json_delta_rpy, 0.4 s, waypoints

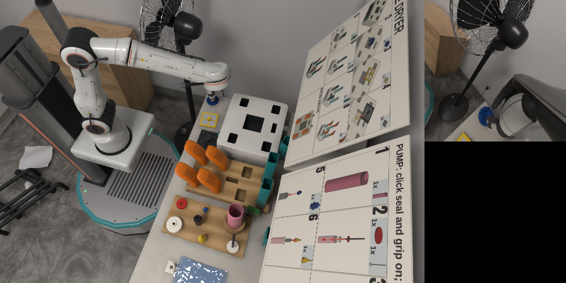R 454 267 20, 0 2 -100, -32 95 2, 9, tips 21 45 176, 22 88 178, 9 62 106, -14 57 94, -30 55 85. Base. Camera 731 -470 979, -19 46 -87, 95 30 -4

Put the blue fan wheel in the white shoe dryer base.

{"arm": {"position": {"x": -1.9, "y": 0.2, "z": -19.4}, "grip": 0.07, "thumb": {"thumb_x": 0.0, "thumb_y": -0.2, "thumb_z": 0.0}, "index": {"index_x": -0.2, "index_y": 0.7, "index_z": 0.1}, "middle": {"middle_x": -0.1, "middle_y": -0.4, "middle_z": 0.0}, "ring": {"ring_x": -0.4, "ring_y": 0.0, "ring_z": 0.3}, "little": {"little_x": -0.3, "little_y": 0.3, "little_z": 0.1}}, "base": {"forward": 0.2, "left": 0.0, "turn_left": 0.0}}
